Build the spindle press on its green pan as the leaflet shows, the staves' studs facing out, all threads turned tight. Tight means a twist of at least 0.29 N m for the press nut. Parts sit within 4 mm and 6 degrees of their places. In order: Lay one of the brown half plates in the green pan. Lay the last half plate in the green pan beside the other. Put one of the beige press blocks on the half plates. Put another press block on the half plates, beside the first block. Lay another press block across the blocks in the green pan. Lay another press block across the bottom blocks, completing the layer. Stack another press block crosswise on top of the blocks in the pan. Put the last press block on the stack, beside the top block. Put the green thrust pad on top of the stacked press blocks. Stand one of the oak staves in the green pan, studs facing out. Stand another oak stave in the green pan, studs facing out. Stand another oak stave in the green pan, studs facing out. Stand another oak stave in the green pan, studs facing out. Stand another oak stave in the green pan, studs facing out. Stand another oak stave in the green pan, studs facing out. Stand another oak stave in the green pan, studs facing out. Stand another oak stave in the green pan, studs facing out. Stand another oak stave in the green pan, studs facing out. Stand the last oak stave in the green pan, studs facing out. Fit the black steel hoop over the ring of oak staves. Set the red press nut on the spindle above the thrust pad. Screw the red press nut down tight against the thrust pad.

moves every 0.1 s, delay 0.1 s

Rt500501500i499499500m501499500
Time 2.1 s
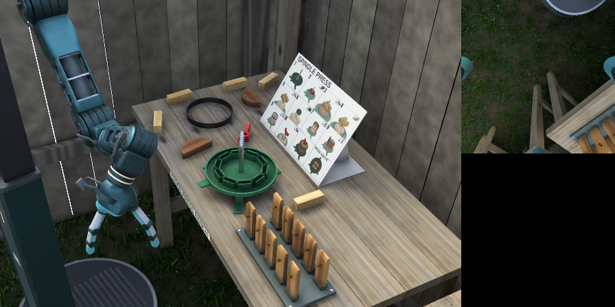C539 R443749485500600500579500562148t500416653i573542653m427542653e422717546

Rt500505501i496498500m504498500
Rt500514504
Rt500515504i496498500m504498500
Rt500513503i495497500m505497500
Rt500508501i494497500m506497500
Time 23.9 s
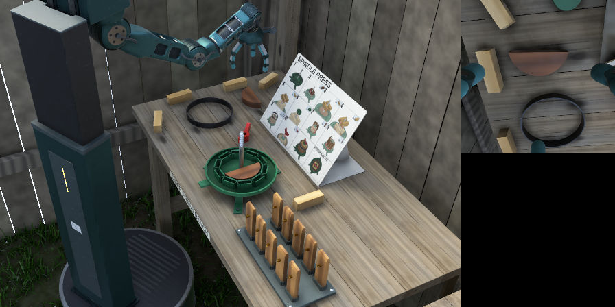C539 R528782739500600500482500402124t500429653i561535653m440535653e474742683

R500522500e499522500
R500521500e499522500
R500522500e500522500
R500522500e500522500
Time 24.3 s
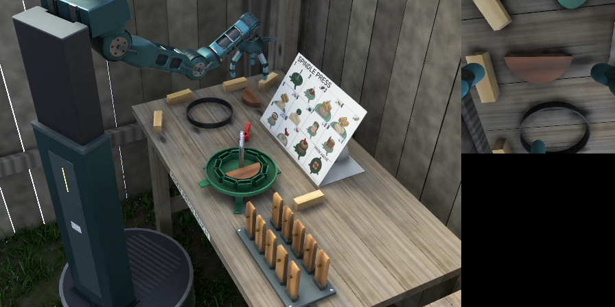C539 R528791739500600500482500402124t500429653i561535653m440535653e474751683

R500521500e500522500
R500522500e499523500
R500522500e500523500
R500521500e500523500
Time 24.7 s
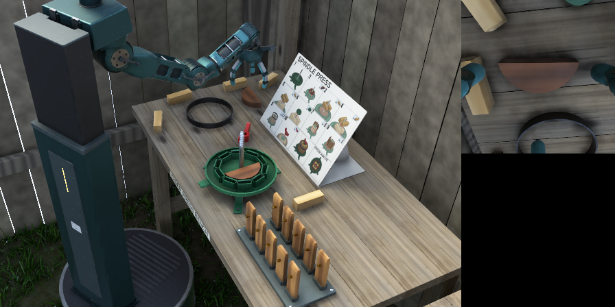C539 R528801739500600500482500402124t500429653i561535653m440535653e474761683

R500518500e500522501
R500515500e500519501
R500511500e500513500
R500506500e500506500
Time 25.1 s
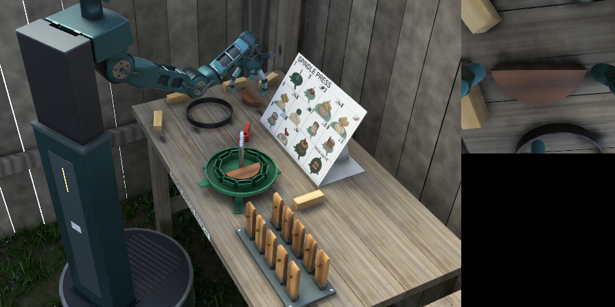C539 R528808739500600500482500402124t500429653i561535653m440535653e475770684

hold
hold
Ri501500500m502499500
Rm513492502
hold
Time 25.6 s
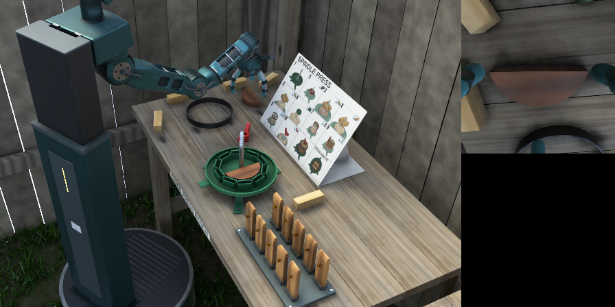C539 R528809739500600500482500402123t500429653i561535653m441534653e475771684

Rm513492501
Rm508495500
Rm506497499
Rm505497499
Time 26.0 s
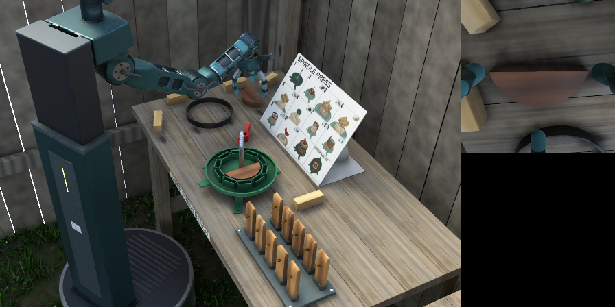C539 R528809739500600500482500402112t500429653i561535653m455526654e475771684

Rm504498499
Rm503498499
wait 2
Rt500499500
R500502500
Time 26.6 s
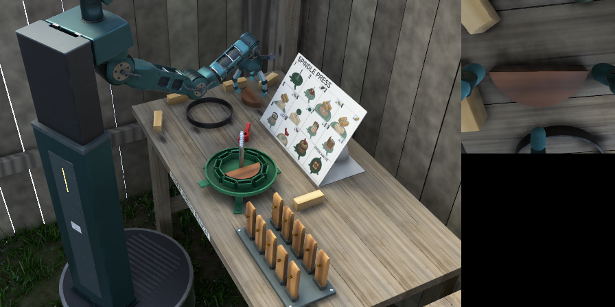C539 R528809739500600500482500402109t500429653i561535653m460523653e475771684

R500512500
R500522499
R501523499
R501517500
